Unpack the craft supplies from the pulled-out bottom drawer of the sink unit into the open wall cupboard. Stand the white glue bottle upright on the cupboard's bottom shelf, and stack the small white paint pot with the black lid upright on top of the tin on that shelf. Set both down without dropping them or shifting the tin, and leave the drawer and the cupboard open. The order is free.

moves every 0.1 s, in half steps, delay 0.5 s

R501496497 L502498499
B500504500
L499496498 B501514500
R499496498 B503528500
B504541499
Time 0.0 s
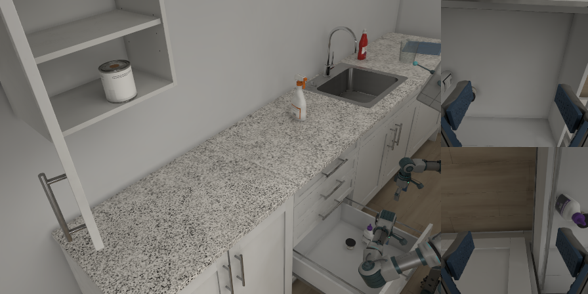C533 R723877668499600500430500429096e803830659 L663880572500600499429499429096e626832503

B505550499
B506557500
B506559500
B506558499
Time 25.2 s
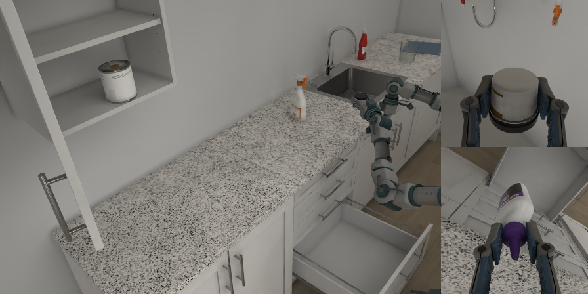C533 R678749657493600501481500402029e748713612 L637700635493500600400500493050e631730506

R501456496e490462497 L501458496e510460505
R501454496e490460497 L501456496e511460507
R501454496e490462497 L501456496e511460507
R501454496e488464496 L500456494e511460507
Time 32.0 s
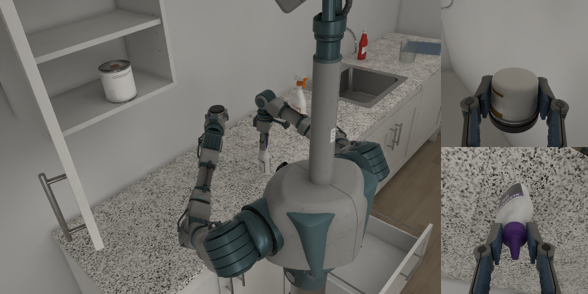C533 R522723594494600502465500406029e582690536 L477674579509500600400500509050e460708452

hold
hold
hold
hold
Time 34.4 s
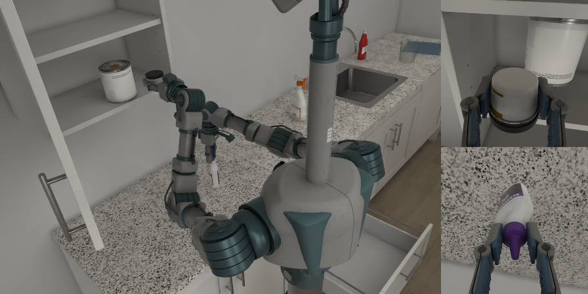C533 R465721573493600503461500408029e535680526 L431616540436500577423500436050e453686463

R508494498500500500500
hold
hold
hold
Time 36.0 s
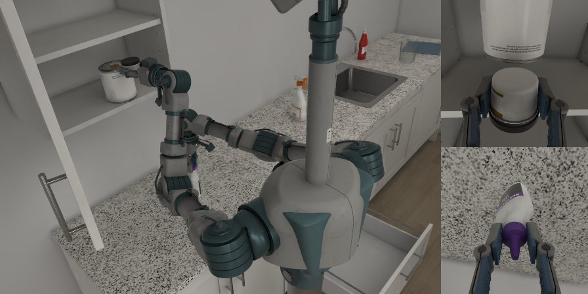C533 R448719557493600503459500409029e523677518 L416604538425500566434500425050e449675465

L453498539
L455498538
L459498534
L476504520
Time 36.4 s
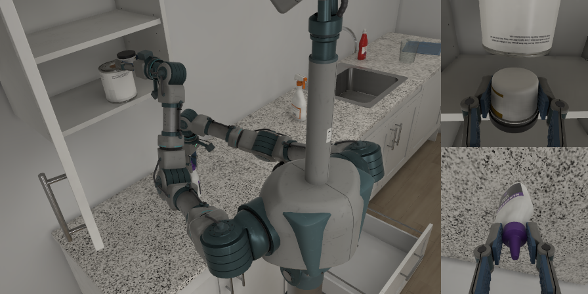C533 R448719557493600503459500409029e523677518 L411600543425500566434500425050e449668466

L495508503
L503512496
L503510496
hold
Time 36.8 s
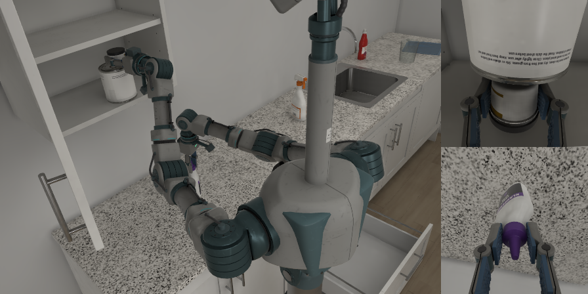C533 R448719557493600503459500409029e523677518 L401600553425500566434500425050e448661466

hold
hold
L501508497499500498527
hold
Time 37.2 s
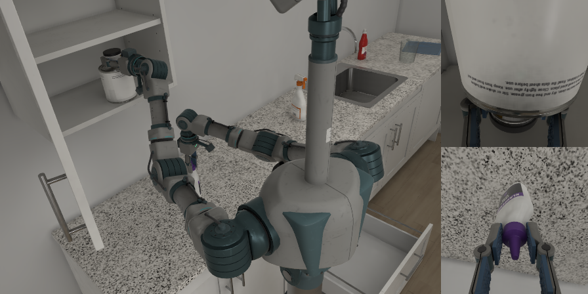C533 R448719557493600503459500409029e523677518 L397602556425500566434500425051e447661466

hold
hold
hold
hold
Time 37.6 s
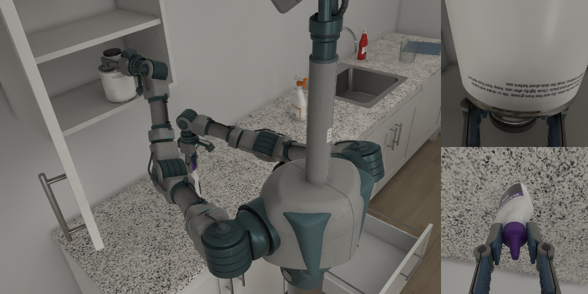C533 R448719556493600503459500409029e523677518 L397602556425499566434500425050e447661466

L516494487e496502497
L532492471e497512499
L543492458e502524499
L552490454e504524500
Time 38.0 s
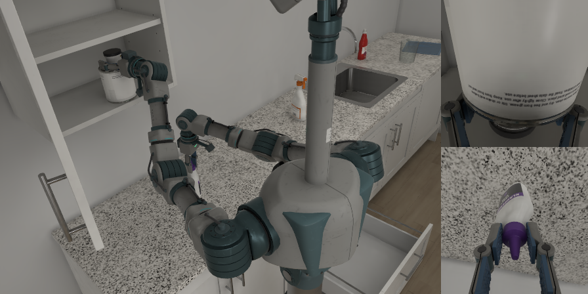C533 R448719557493600503459500409029e523677518 L397604556425500566434500425078e447662466

L562492446
L574498435
L578510430500500500503
L577522431499502498500
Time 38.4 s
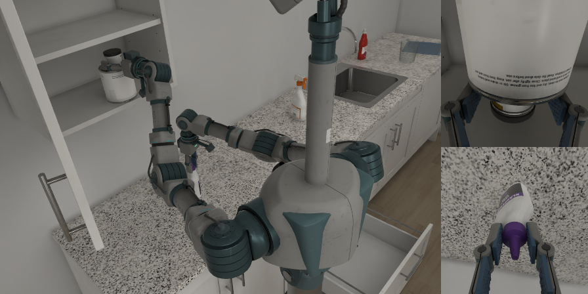C533 R448719557493600503459500409029e523677518 L401603552425500566434500425078e447664465

L558548444496506497500
L532582462494510494500
L513606477493514492500e497592461
L502618483492516493500
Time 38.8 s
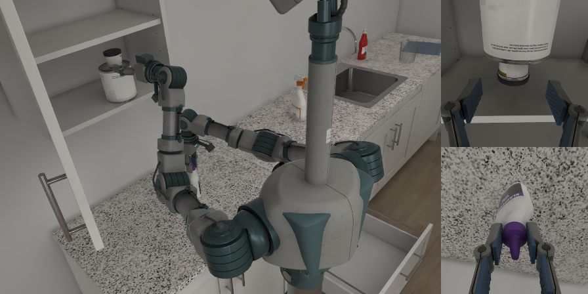C533 R448719557493600503459500409029e523677518 L415603539426500567433500426078e448671465

L501620486492518493500
L504618486492518493500
L509616488492516493500
L514616492492516493500
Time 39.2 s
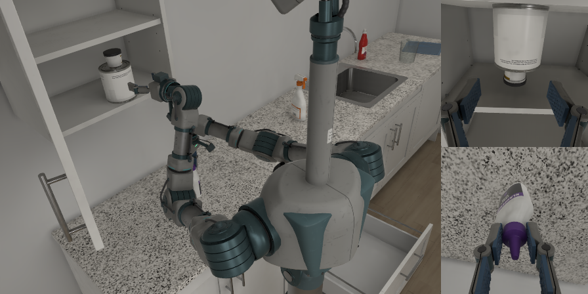C533 R448719556493600503459500409029e523677518 L426617529430503571428500430081e451685463

L519614497493516495500
L523614501491516496500e511560428
L529612503491516496500e512552430
L533610507493516495500e518546436
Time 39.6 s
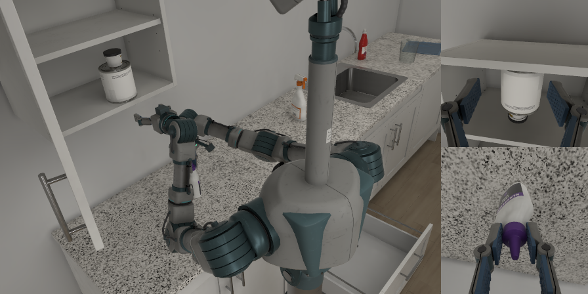C533 R448719557493600503459500409029e523677518 L426644526441511580420500440081e451707450

L540610510493514495500
L543610513492514498500
R505494497 L544612515492514498500
L544608515492514498500
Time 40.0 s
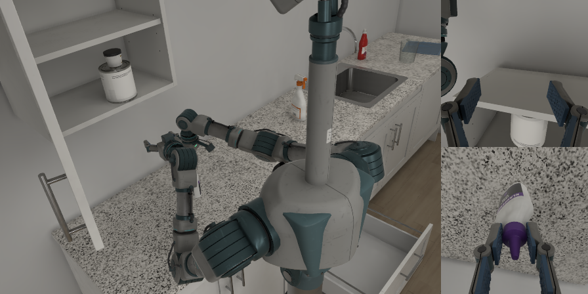C533 R448719556493600503459500409029e523677518 L430670526451518585413500451081e455723434

L547610516492514498500
L547608516494514497500
L546610514492514498500
L546610514492514498500
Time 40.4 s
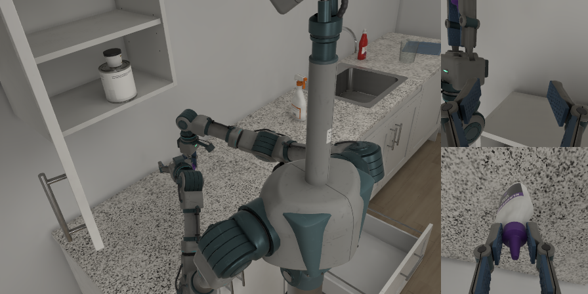C533 R448719556493600503459500409029e523677518 L438696529462525589408500460081e460732421

L535584511495510498500
L518536504497506499500
L506504499
hold
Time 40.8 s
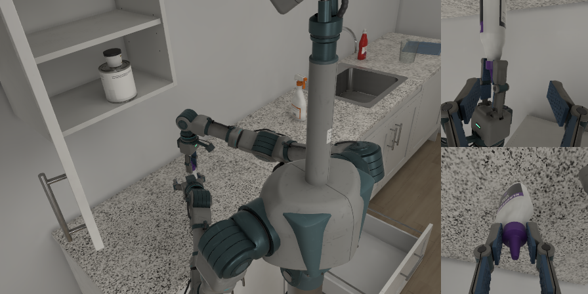C533 R448719556493600503459500409029e523677517 L448721533472531591405500470081e466737411

hold
hold
hold
L502494499
